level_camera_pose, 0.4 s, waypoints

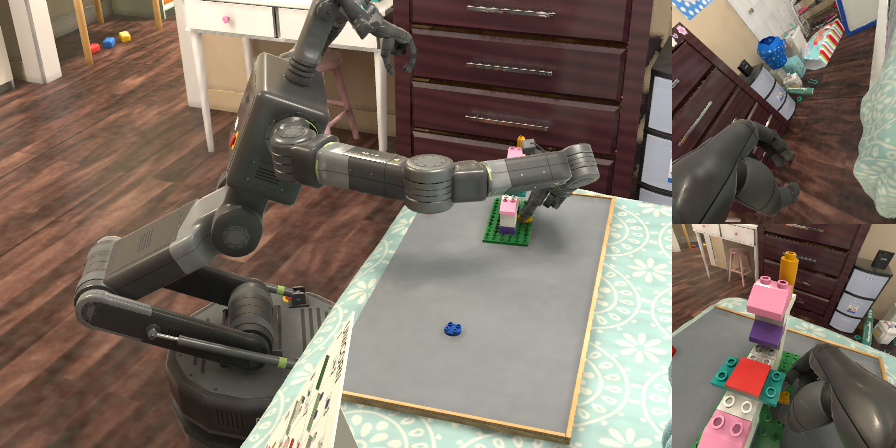R 366 956 1714, -45 88 12, 32 3 95, 6, tips 15 32 124, 16 62 125, 7 44 66, -10 42 59, -21 41 53. L 124 805 2240, 5 100 1, -94 6 -33, 28, tips 15 -25 124, 24 -69 125, 6 -69 125, -10 -40 66, -21 -39 59. Base. Camera 1000, -3 49 87, 100 5 0
R592739678455588512532503595006t500500500i500500500m500500500r500500500l500500500 L531701810505600501406506467028t500500500i500500500m500500500r500500500l500500500 B500500500

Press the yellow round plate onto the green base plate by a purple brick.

R592740678455588512532503595000t500505499i501494498l500500501 L531701810505600501406505467028t500499500
